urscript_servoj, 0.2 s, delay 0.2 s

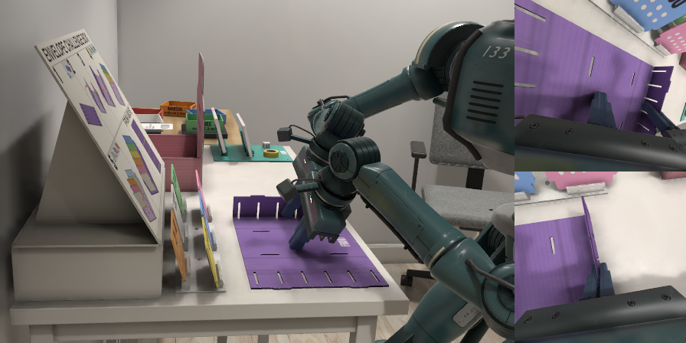R joints 54 33 -74 124 -145 108 74, 406 -124 19, 43 -16 -89, 0 -98 18, 2. L joints 30 27 -43 119 -135 84 62, 419 35 17, 28 -47 -84, 0 -87 49, 0. Torso joints 328. Base. Camera 630 999 414, -13 -95 -27, -99 13 4
servoj([0.9438, 0.5784, -1.2924, 2.1720, -2.5319, 1.8763, 1.2996]) # right
rq_move(249) # right
servoj([0.5226, 0.4628, -0.7521, 2.0684, -2.3495, 1.4730, 1.0832]) # left
rq_move(255) # left
set_torso([0.328])
set_base([0.000, 0.000, 0.0000])

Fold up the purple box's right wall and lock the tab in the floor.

servoj([0.9539, 0.6737, -1.2936, 2.1996, -2.4637, 1.7057, 1.3382]) # right
rq_move(210) # right
servoj([0.5148, 0.4596, -0.7661, 2.0403, -2.3557, 1.4695, 1.0748]) # left
set_torso([0.327])
set_base([0.000, 0.000, -0.0004])
